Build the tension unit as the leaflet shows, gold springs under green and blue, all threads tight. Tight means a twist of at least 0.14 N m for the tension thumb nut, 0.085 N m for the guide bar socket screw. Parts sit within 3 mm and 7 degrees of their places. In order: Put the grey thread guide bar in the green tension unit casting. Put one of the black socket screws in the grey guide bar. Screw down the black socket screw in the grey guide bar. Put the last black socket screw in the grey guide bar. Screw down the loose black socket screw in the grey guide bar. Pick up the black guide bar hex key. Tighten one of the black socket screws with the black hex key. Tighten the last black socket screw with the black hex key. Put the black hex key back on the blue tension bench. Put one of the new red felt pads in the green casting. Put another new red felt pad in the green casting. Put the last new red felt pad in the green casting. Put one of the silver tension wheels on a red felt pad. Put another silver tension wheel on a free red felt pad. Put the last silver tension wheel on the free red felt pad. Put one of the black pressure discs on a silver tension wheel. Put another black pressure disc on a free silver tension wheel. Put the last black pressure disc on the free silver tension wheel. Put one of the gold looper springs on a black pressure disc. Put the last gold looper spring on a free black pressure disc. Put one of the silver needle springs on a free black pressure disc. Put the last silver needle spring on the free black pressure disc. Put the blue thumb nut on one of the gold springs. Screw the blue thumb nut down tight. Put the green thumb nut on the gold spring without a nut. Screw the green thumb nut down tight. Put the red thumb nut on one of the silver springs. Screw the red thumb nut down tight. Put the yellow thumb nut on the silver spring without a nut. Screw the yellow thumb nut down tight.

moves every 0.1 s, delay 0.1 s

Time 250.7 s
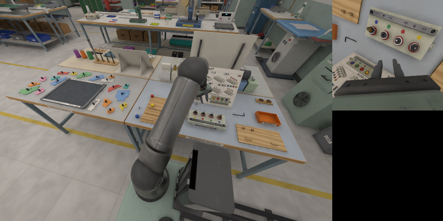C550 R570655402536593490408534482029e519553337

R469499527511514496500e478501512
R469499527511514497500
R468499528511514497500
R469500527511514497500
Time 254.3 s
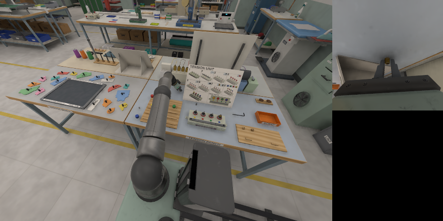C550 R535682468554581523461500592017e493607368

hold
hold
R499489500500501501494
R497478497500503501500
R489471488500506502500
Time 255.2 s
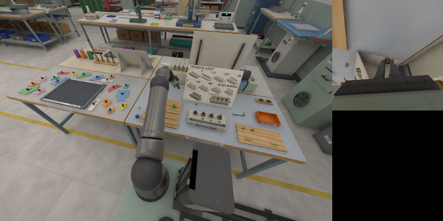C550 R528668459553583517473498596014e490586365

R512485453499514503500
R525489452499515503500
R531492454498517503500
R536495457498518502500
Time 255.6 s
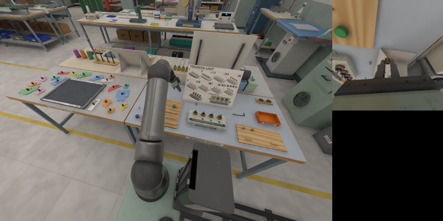C550 R531660440552585505493498600014e491568357

R538496458499518501500
R538496458498518501500e523488488
R538496459498518500500e524491488
R538497460498518499500
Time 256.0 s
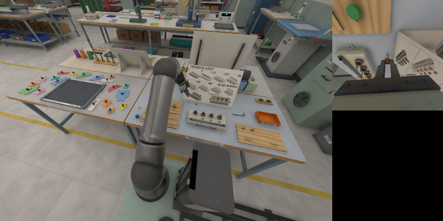C550 R547658421549587490520500598014e499561351

R537496460498517499500
R538496460498516498500
R538497460499515498500
R537498460499514497500
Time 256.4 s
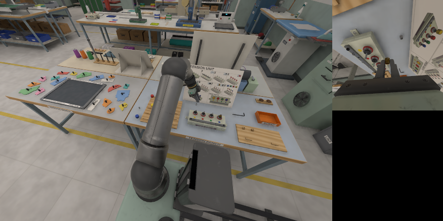C550 R563657403546585475545501589014e507558347

R537498461498513497500
R534500464498512497500
R530503469498511497500e517503495
R520507479498509497500e518506496
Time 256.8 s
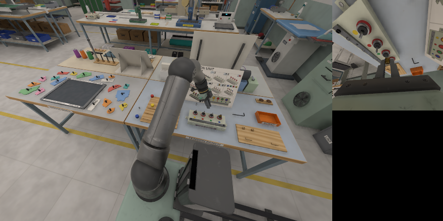C550 R579656386543583465562501578014e513557343

R511509488499507498500
R504506495
hold
hold
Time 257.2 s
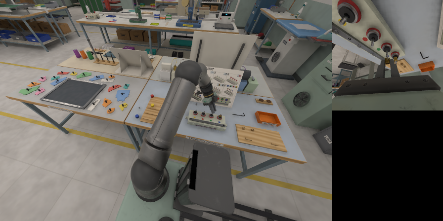C550 R585659379542581459570500571014e518559343

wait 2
R501501500
R501503500
R500505500
R500506500
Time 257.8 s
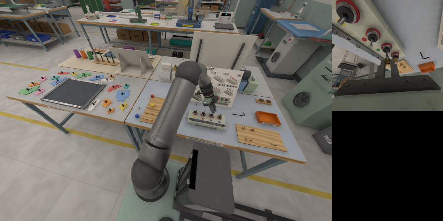C550 R585660379542581459570500571014e519560343

R500506500
R500505500
R500505500
R500506500
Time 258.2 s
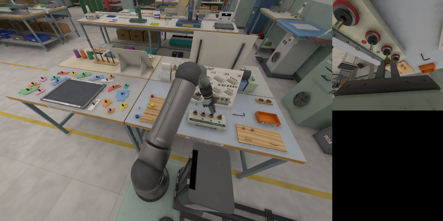C550 R585663379542581459570500572014e519561344

R500506500
R500505500
R500505500
R500506500
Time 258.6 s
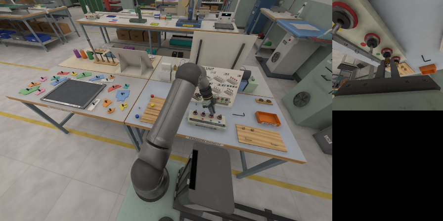C550 R585665379542581459570500572014e519562344

R500505500500500500514
R500502500500500500508
hold
hold
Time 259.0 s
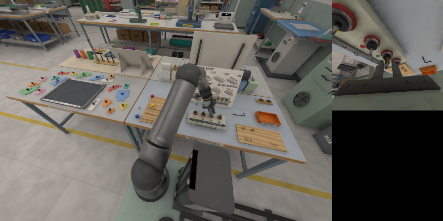C550 R585667379542581459570500571022e520563345

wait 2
R496492505501498503500
R491485513503496507504
R485486524506494510500e513492487
R480493534507493513500e521500487
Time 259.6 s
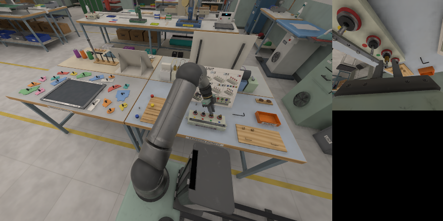C550 R583663382539584462568502574026e520561343

R479499541508492514500e523510493
R478506545508491514500e523518498
R478511545508490514500e524524501
R479513544509490514500e521527503
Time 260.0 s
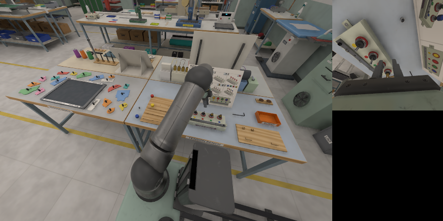C550 R574662399525594476557506582026e529564340

R481515540510491513500e518527503
R483517535510491512500e519527501
R489517523510491511500
R494516512509493509500
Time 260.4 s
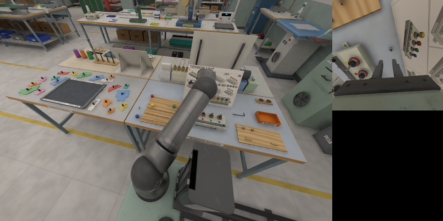C550 R566668417508599492544504590026e538576341

R497509505505496505500
hold
hold
hold
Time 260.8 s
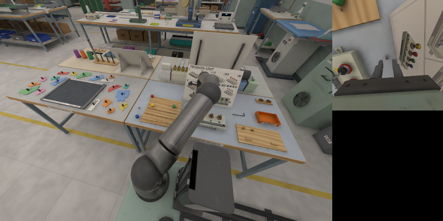C550 R564673420500600500537500593026e541580339

R500513499
R500524498
R500526499
R500520500
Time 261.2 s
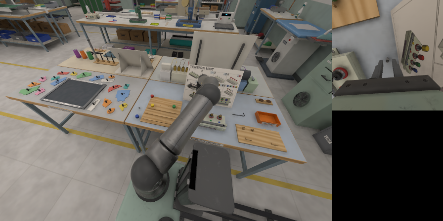C550 R564679419500600500537500593026e542582340

R500512500
hold
hold
R500499500500500500493
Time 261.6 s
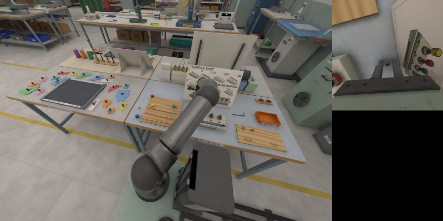C550 R564684419500600500538500593026e543586341

hold
R500500500500500500496
hold
R500500500500500500494
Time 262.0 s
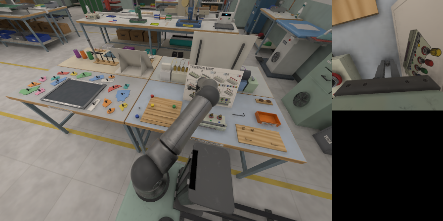C550 R564683419500600500538500593014e542585341

R500500500
hold
hold
R500489500500501500496
R501477497500503500500
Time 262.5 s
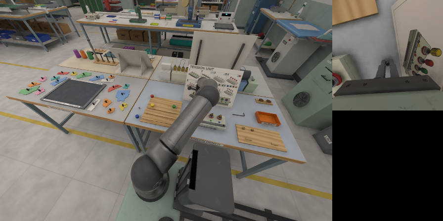C550 R564683419500600500538500593011e542585341

R502468486500507500500e506476482
R504466474500511501500e511470472
R506468464500513501500e508464467
R506473459500515501500e503462466
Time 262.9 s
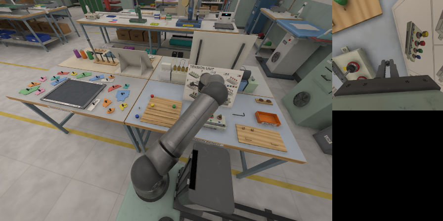C550 R566669412500600500549499587011e544575334

R507477455499516500500e500462466
R507480454499517500500e494463470
R506487459499516500500e486467478
R505493466499514500500e483474487
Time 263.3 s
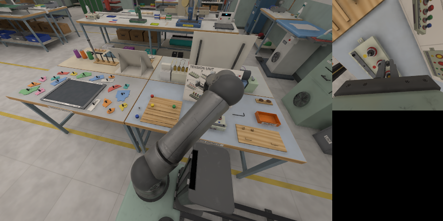C550 R568660392501600500569499573011e544558319

R503501478500510500500e490486494
R502508489500507500500e497497499
R501507496
hold
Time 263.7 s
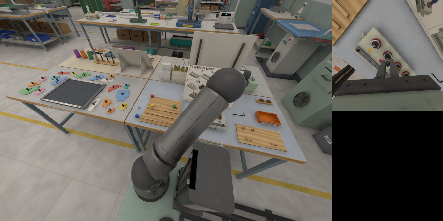C550 R570661384500600500578500562011e539551315

R500500500500501500500
hold
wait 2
R500501500
R500502501e505503498
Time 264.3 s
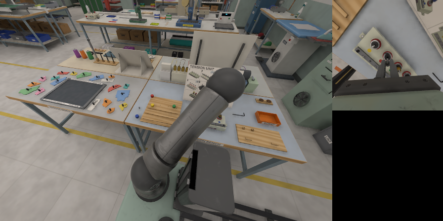C550 R570661384500600500579500561011e539551316

R500504501
R500505500
R499506500
R500506499
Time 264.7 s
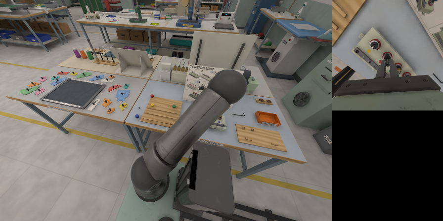C550 R569662384500600500579500561011e541552315

R500505500
R500505500
R500506500
R500506500
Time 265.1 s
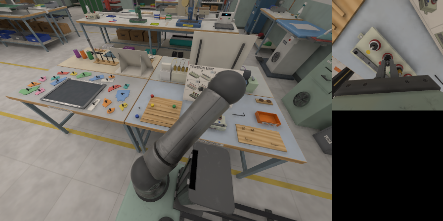C550 R569664384500600500579500561011e541554316

R500506500
R500506500
R500505500500500500515
R500503500500500500508
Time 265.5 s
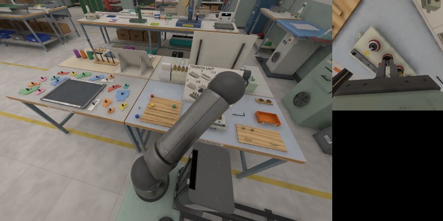C550 R569668384500600500579500561011e542555317

hold
hold
hold
hold
R500488500
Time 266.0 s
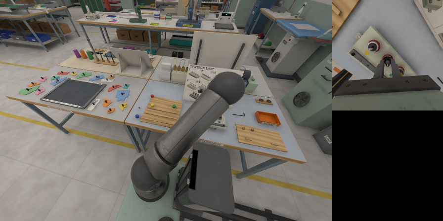C550 R569668384500600500579500561019e542555317

R499477500500499500500
R494473501500496500500
R486477503500493500500
R471483506500492500500e491489496
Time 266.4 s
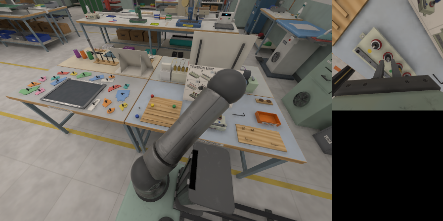C550 R568660384500600500577500563019e540551315

R457490509500490500500e492491498
R450497510500489500500e490493503
R448501510500488501507
R448504510500487501500
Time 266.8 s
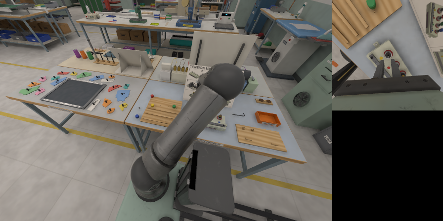C550 R552656388501600500567499574019e535547314

R449505510500487500500
R448505510500486500500
R448505510500484500500e488501514
R449505510500483500500
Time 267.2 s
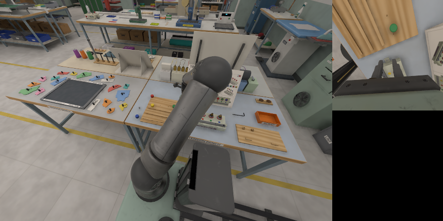C550 R529658392500600500551500586026e528545320

R449506509500483501500
R448505510500483501500
R448505510500483500500
R448506510500482500500e485508520
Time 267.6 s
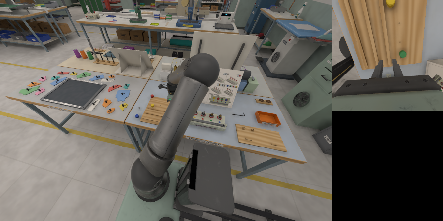C550 R509660396500600500530500595026e522546327

R449506510500482500500e486510520
R449505510500484500500e484511521
R448505510500485500500
R448506510500485501500
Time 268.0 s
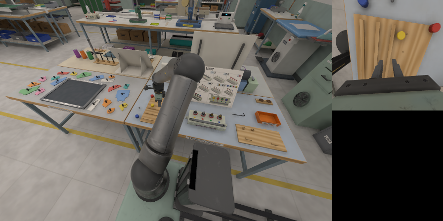C550 R486662401500600500503500600026e515550336

R449506510500486501500
R450507510500487500500
R450508510501488500500
R453511509501489500500
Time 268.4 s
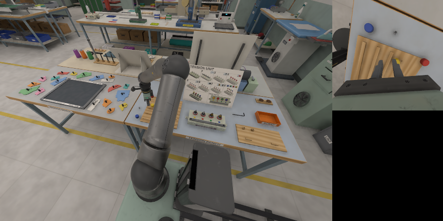C550 R461665406500600499479501598026e505556346

R458513508500490500500e479520519
R471514506500491500500
R486513503500493500500
R495507501501496501500
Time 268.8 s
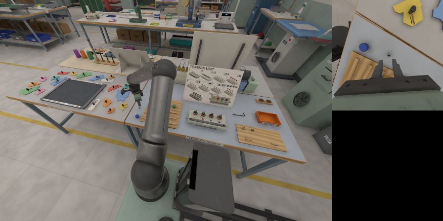C550 R443671409500600499464501593026e496564354

hold
hold
R501512501
R501524501
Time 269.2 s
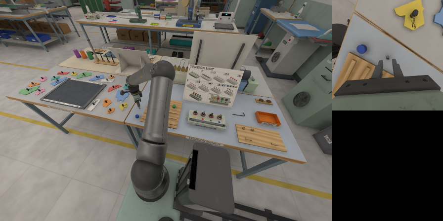C550 R442672410500600500460500592026e495565355

R501526501
R501520500
R500511500
hold
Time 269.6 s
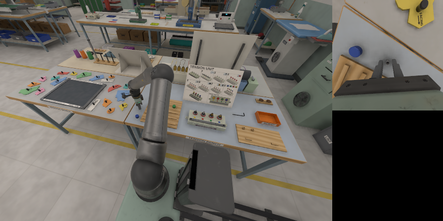C550 R442682410500600500461500592026e494570358

R500500500
R500500500500500500493
R500500500
R500500500500500500495
